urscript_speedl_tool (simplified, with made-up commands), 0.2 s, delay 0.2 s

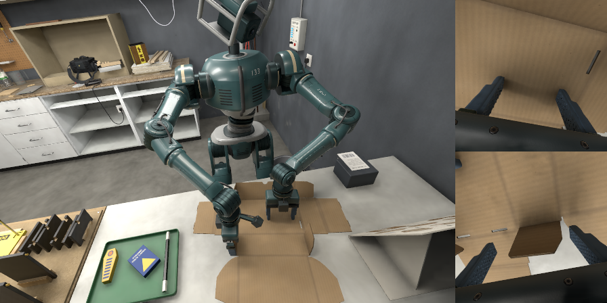R -45 657 390, 1 99 13, -6 13 -99, 110. L 133 695 478, 0 100 -6, 100 0 -6, 79. Base. Camera 711, -6 61 79, 100 10 0

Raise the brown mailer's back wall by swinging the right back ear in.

right: speedl(in_tool([-0.001, -0.040, -0.055, 0.00, 0.00, 0.00]), a=5)
right: rq_move(0)
left: speedl(in_tool([0.000, 0.000, 0.000, 0.00, 0.00, 0.00]), a=5)
left: rq_move(69)
set_base([0.000, 0.000, 0.00])
